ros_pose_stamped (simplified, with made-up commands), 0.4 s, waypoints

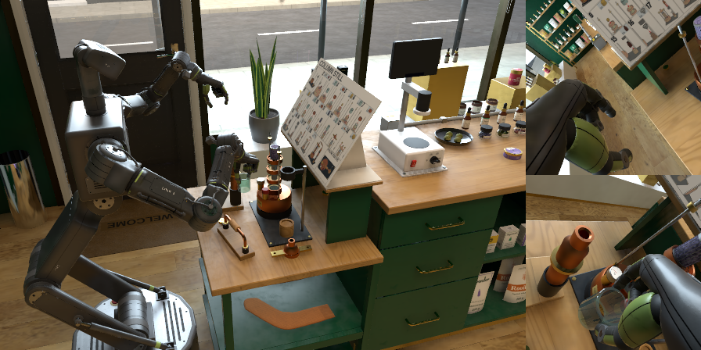R 501 9 189, -1 1 -100, 78 62 0, 28, tips 15 16 124, 15 74 125, 6 44 63, -10 42 56, -22 41 51. L 471 306 383, 18 -3 -98, -97 17 -18, 31, tips 15 -15 124, 15 -78 125, 6 -43 74, -10 -40 66, -21 -39 59. Base. Camera 159 -1460 1074, 24 83 -50, 96 -28 -1
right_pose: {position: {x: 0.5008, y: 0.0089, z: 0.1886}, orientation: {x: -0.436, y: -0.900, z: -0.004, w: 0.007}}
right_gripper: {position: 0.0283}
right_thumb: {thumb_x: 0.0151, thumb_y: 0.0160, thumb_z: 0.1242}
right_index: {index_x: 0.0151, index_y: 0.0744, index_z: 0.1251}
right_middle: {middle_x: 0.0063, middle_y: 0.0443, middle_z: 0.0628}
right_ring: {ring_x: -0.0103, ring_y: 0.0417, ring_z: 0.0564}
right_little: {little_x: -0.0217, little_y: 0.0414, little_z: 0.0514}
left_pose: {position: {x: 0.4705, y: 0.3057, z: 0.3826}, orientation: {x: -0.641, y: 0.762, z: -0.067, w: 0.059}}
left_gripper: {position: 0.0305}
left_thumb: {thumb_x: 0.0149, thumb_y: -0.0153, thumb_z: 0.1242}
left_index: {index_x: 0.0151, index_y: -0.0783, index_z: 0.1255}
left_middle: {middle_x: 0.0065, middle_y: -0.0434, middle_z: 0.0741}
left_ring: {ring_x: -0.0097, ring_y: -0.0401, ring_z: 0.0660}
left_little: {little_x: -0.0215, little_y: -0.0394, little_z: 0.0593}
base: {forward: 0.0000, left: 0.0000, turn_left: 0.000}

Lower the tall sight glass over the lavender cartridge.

right_pose: {position: {x: 0.5303, y: 0.0098, z: 0.2858}, orientation: {x: -0.425, y: -0.905, z: 0.001, w: 0.007}}
right_gripper: {position: 0.0135}
right_thumb: {thumb_x: 0.0162, thumb_y: 0.0370, thumb_z: 0.1202}
right_index: {index_x: 0.0175, index_y: 0.0538, index_z: 0.1203}
right_middle: {middle_x: 0.0063, middle_y: 0.0447, middle_z: 0.0628}
right_ring: {ring_x: -0.0104, ring_y: 0.0428, ring_z: 0.0559}
right_little: {little_x: -0.0210, little_y: 0.0409, little_z: 0.0516}
left_pose: {position: {x: 0.4703, y: 0.3058, z: 0.3827}, orientation: {x: -0.641, y: 0.762, z: -0.067, w: 0.059}}
left_thumb: {thumb_x: 0.0150, thumb_y: -0.0154, thumb_z: 0.1242}
left_index: {index_x: 0.0154, index_y: -0.0792, index_z: 0.1255}
left_middle: {middle_x: 0.0065, middle_y: -0.0437, middle_z: 0.0734}
left_ring: {ring_x: -0.0098, ring_y: -0.0400, ring_z: 0.0660}
left_little: {little_x: -0.0213, little_y: -0.0393, little_z: 0.0590}
base: {forward: 0.0000, left: -0.0001, turn_left: 0.000}
